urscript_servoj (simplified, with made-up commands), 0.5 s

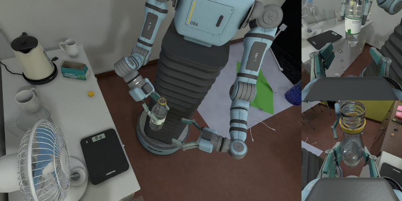R joints 19 6 106 57 -96 -52, 429 -58 1069, 24 78 -58, 95 -30 0, 56. L joints 39 6 42 74 -99 -98, 445 49 1011, -13 -94 -32, -99 11 7, 100. Torso joints 490. Camera 815 -41 1684, -57 -9 -82, -32 94 12
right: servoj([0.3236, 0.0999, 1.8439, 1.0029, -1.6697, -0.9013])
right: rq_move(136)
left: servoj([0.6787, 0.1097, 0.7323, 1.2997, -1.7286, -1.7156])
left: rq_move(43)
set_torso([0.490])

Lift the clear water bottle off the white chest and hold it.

right: servoj([0.3770, 0.0077, 1.7870, 0.9743, -1.7711, -0.9840])
right: rq_move(149)
left: servoj([0.6726, 0.0963, 0.6833, 1.3379, -1.7463, -1.8402])
